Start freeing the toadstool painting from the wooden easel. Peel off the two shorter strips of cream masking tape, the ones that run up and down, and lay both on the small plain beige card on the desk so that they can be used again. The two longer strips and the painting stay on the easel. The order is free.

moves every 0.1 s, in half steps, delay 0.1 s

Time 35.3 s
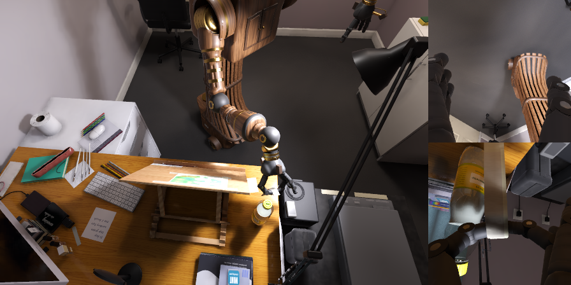C558 R555715323512568428594515530013t500482629i523589640m500513630r477578645e501701432 L667667511500600500423500437126t500576645i523426647m500426647r477426647e642564581

hold
R500510500
R497522500
R496532498
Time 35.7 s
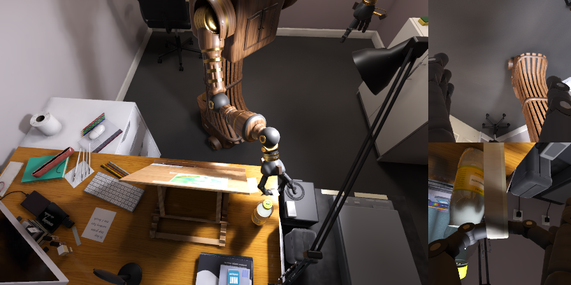C558 R555716323512568428594515530013t500482629i523589640m500513630r477578645e501702432 L667667511500600500423500437126t500576645i523426647m500426647r477426647e642564581

R496534498
R494530503503500500500
R494524508504500502500
R494516511507502502500
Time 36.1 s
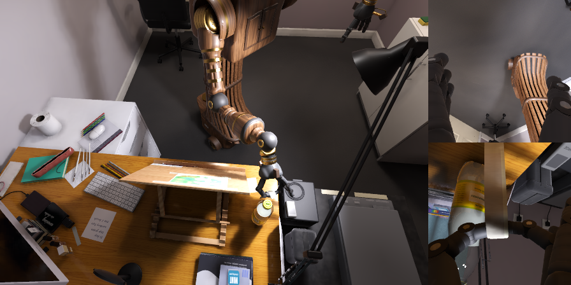C558 R554723323512569429594515530013t500482629i523589640m500513630r477578645e500703433 L667667511500600500423500437126t500576645i523426647m500426647r477426647e642564581

R495508515510502502500
R495502515511502503500
R494502514511502503500
R495502512511502503500
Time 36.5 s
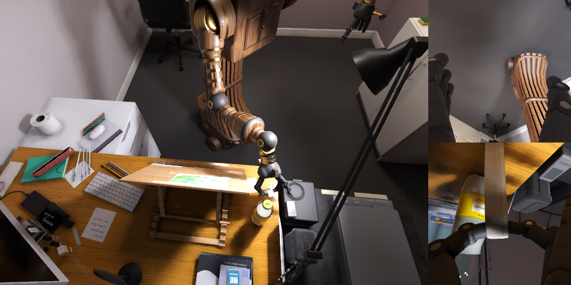C558 R553725326509574434594515530013t500482629i523589640m500513630r477578645e500703433 L667667511500600500423500437126t500576645i523426647m500426647r477426647e642564580

R494504511511502503500
R494506508513502502500
R494506508513502502500
R494506508513502502500
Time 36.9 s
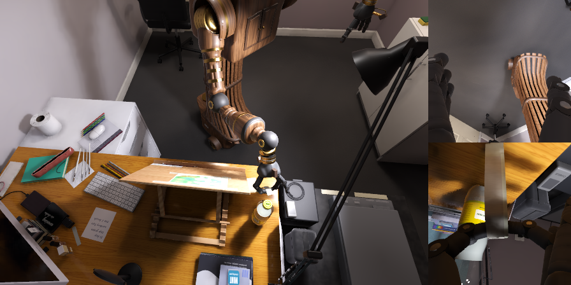C558 R551727329507580440594514530013t500482629i523589640m500513630r477578645e500702432 L667667511500600500423500437126t500576645i523426647m500426647r477426647e642564580

R494508508514502501500
R493508507515502502500
R493506507515502502500
R495506507517502501500
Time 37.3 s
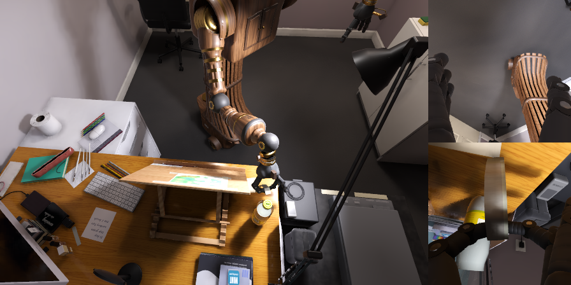C558 R550728331505586449595512530013t500482629i523589640m500513630r477578645e501700430 L667667511500600500423500437126t500576645i523426647m500426647r477426647e642564580

R494508508518502502500
R494510508520502504500
R493510507520502504500
R494508505518502502500
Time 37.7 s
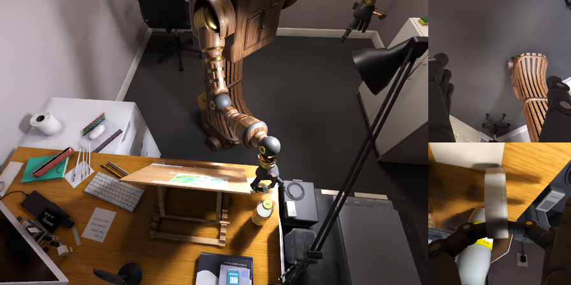C558 R549731333502593462595510530013t500482629i523589640m500513630r477578645e503696426 L667667511500600500423500437126t500576645i523426647m500426647r477426647e642564580

R495508507518502502500
R495510507520502504500
R494512508520500504500
R492514509520500501500
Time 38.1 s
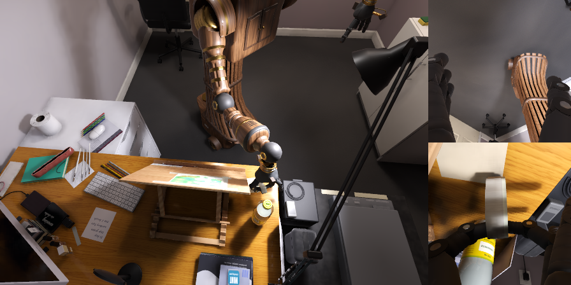C558 R548733334500597476595508530013t500482629i523589640m500513630r477578645e506692422 L667667511500600500423500437126t500576645i523426647m500426647r477426647e642564580

R491518511520502501500
R491522511520502501500
R492526512520500501500
R492528515520500501500
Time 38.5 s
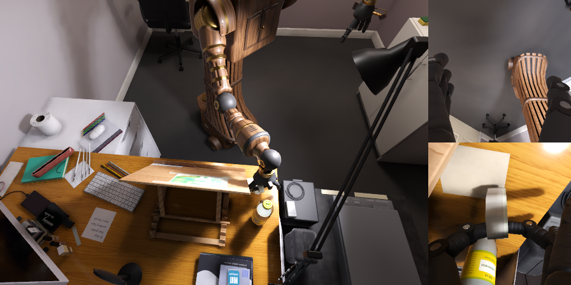C558 R546738337499600491595504530013t500482629i523589640m500513630r477578645e508688419 L667667511500600500423500437126t500576645i523426647m500426647r477426647e642564580

R492528515517500501500
R492528515516500499500
R494528514513502499500
R495522510508502500500
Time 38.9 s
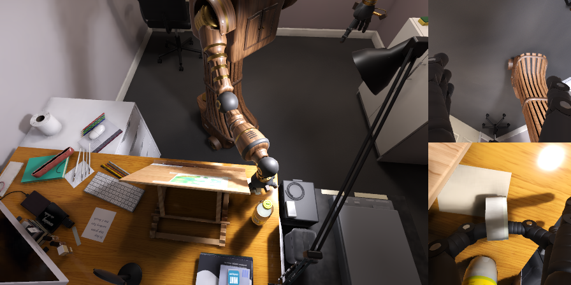C558 R544744340498600504595500530013t500482629i523589640m500513630r477578645e509684416 L667667511500600500423500437126t500576645i523426647m500426647r477426647e642564580

R498510504
hold
hold
R500504500t500505498i500501499m500492497r500502499
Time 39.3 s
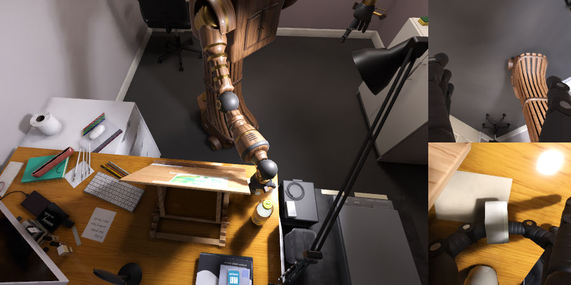C558 R544747341498600507596500530013t500482629i523589640m500513630r477578645e510683416 L667667511500600500423500437126t500576645i523426647m500426647r477426647e642564580

R500510500t500503499i500504497m500496498r500511494
R501514499t500501500i500508494m500501500r500514492
R500514500i500510493m500502500r500518489
R501514501m500503500r500515489
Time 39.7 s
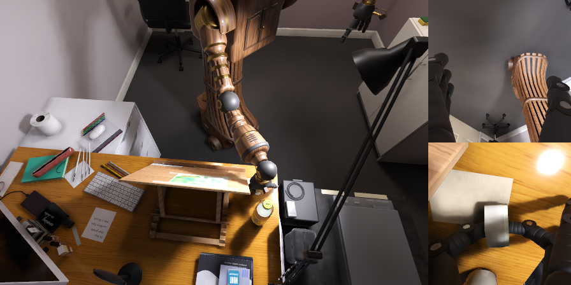C558 R544749341498600507596500530013t500483629i523592638m500514631r477589639e511683416 L667667511500600500423500437126t500576645i523426647m500426647r477426647e642564580

R501516501r500510492
R500514500i500506495
R499510499t500499500i500505495m500502500r500503498
R499508501
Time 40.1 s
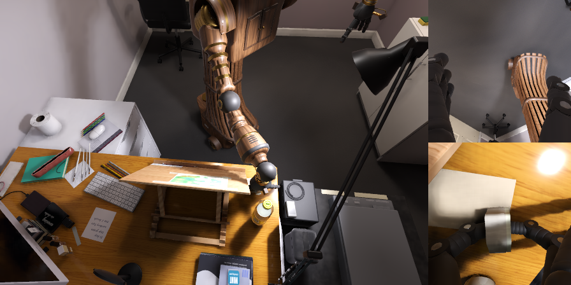C558 R544752341498600507595500530014t500484629i523600632m500515630r477599632e512682415 L667667511500600500423500437126t500576645i523426647m500426647r477426647e642564580

R499510501i500502498m500502501r500503497
Ri500502498
hold
Rt500498502m500502502
hold
Ri500503498m500502503
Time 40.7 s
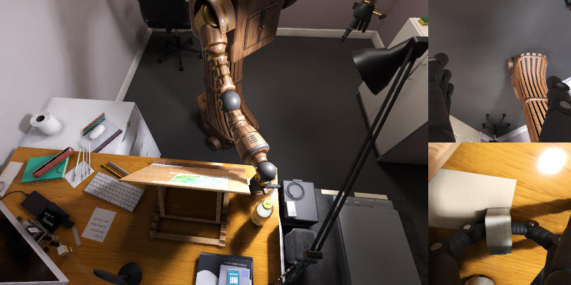C558 R544752341498600506595500530014t500484628i523598633m500515629r477603629e512682415 L667667512500600500423500437126t500576645i523426647m500426647r477426647e642564580

R501506501
R504506502i500504496
R511506501t500498502
R517506501i500502498m500503503
